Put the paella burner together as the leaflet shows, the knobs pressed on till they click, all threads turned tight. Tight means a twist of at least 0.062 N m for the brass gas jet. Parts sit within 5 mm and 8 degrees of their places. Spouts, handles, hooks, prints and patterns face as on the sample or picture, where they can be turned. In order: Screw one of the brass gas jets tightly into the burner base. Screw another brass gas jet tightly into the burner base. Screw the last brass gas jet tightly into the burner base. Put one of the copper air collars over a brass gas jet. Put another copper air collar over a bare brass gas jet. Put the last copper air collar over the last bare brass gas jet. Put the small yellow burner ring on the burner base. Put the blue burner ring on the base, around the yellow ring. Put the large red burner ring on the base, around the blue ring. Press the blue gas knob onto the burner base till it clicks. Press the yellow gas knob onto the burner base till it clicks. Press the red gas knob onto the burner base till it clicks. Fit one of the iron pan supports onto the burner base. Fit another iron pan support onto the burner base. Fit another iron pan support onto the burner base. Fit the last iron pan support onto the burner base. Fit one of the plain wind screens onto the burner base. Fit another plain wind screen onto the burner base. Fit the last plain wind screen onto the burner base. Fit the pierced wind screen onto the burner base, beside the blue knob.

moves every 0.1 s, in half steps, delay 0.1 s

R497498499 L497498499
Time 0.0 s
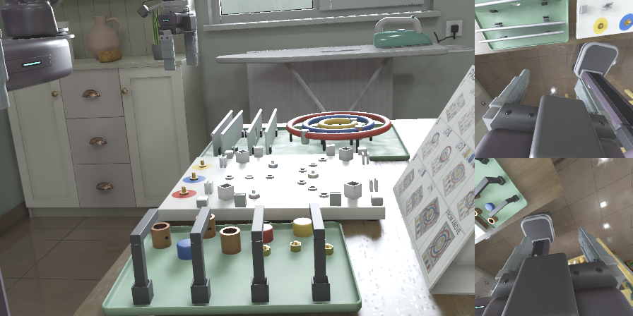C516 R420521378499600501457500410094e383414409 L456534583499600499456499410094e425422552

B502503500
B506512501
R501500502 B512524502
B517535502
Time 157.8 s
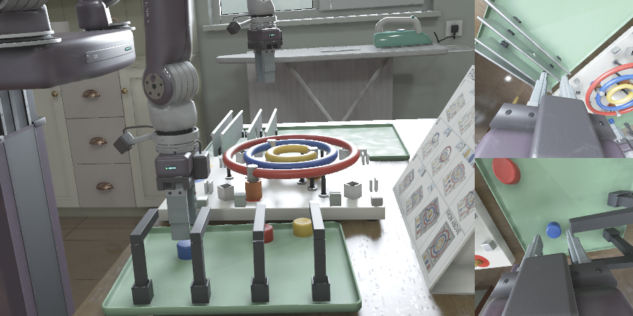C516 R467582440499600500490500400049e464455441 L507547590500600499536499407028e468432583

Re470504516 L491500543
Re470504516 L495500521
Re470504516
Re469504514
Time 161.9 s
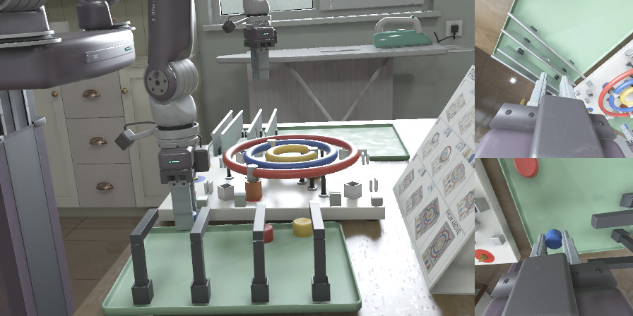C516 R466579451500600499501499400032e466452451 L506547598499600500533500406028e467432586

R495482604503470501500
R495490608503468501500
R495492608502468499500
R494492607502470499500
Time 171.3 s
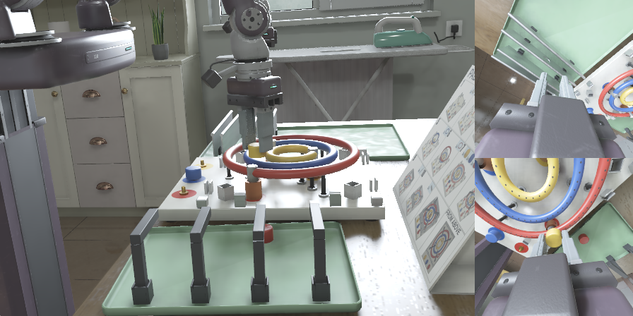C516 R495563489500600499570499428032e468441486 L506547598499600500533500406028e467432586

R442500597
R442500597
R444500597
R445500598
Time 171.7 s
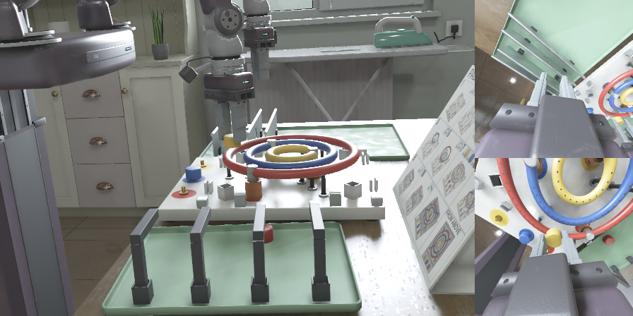C516 R483563510500600498570499428032e462439502 L506547598499600500533500406028e467432586

R444502597
R443510595
R446522591
R454542576
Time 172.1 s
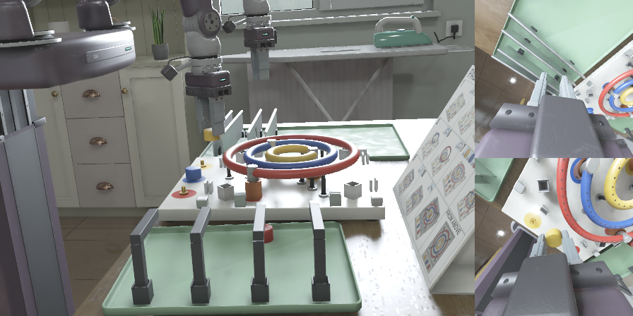C516 R472565530500600498570499428032e454442518 L506547598499600500533500406028e467432586

R464556557
R479554533
R489542514
R495524503
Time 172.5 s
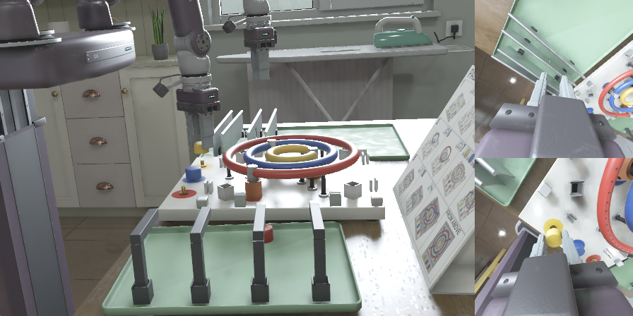C516 R467576538499600498570499428032e454452526 L506547598499600500533500406028e467432586

hold
hold
hold
hold
R499504498502500499500
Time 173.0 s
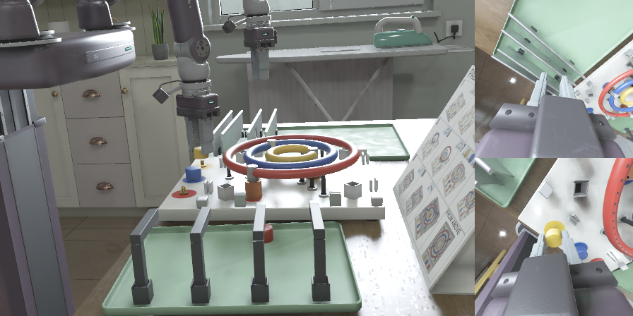C516 R467577538499600499570499428032e454453526 L506547598499600500533500406028e467432586

R500512496
R500518496
R498520496
R497518499
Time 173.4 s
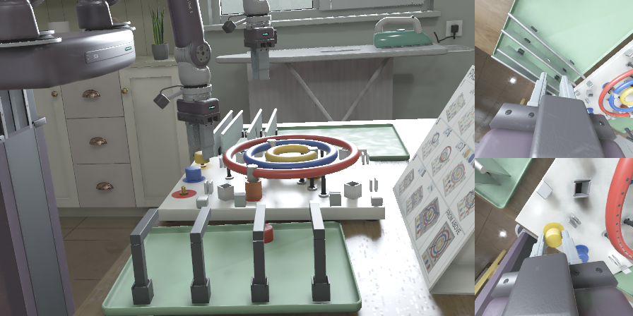C516 R467581538500600499570500428032e455456526 L506547598499600500533500406028e467432586

R497518499
R497522499
R497528499
R499530498
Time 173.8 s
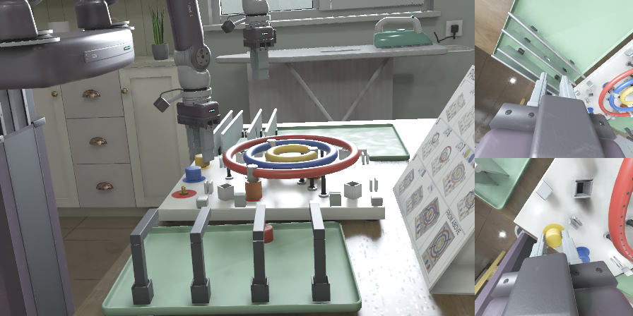C516 R467582538500600499570499428032e455457527 L506546598499600500533500406028e468432586

R499526498
R499520498
R499512498
R499502498
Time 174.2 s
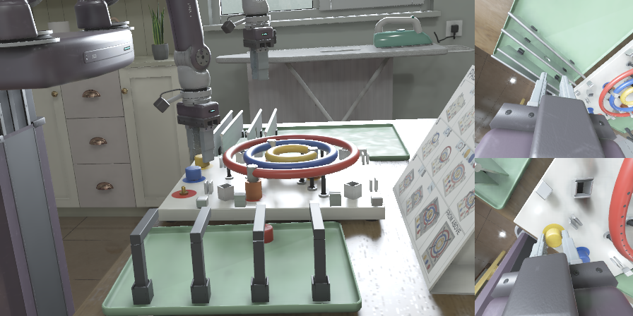C516 R467582538500600499570500428032e455457526 L506547598499600500533500406028e468432586

R497496499
R497494499
hold
hold
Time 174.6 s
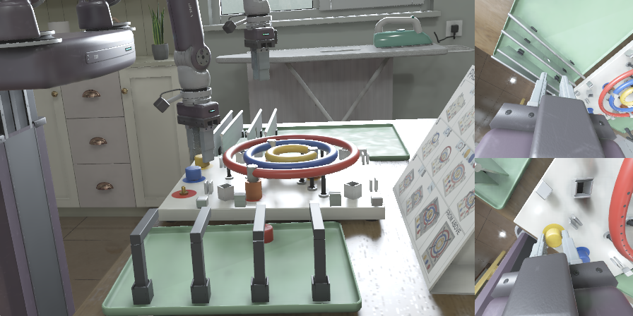C516 R467582538500600499570500428032e455457527 L506547598499600500533500406028e467432586

hold
R499494498500500500516
hold
R497494499
hold
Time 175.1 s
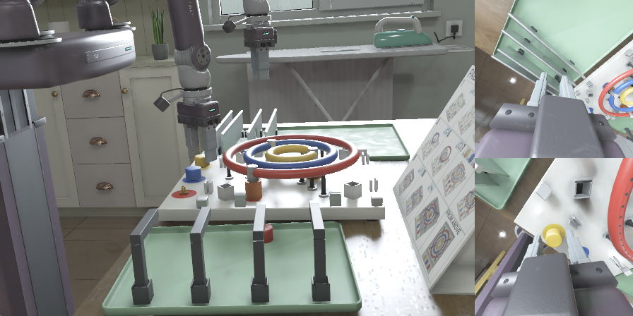C516 R467581538500600499570499428048e455456526 L506547598499600500533500406028e467432586

R499496498
R498484496
R501466493
R506446477502498499500
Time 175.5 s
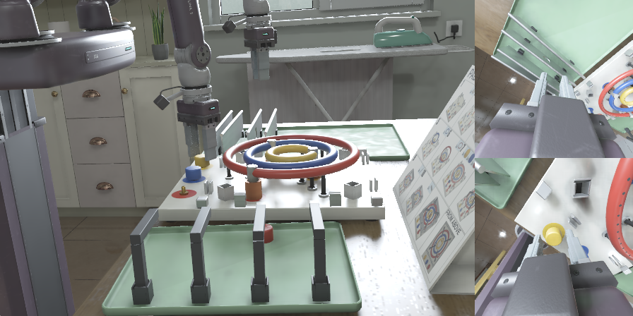C516 R467579537500600499570500428048e454453525 L506547598499600500533500406028e467432586

R512436458
R519446432500496500500
R526466412500494500500
R532484400498494501500
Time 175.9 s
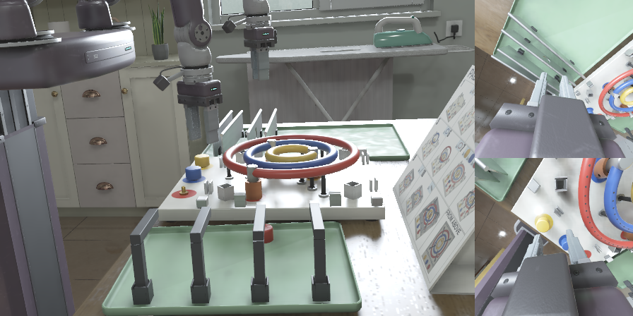C516 R471567526500600501571500430048e457442513 L506547598499600500533500406028e467432586

R532496398498496501500
R532500396497494499500
R529502395497494499500
R531502394499494498500
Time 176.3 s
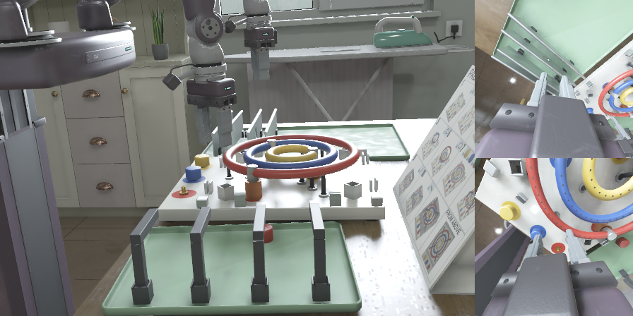C516 R479566505500600500575500433048e464441497 L506547598499600500533500406028e467432586

R532502396499494498500
R533502395498494501500
R532504396498494501500
R531504394497494499500
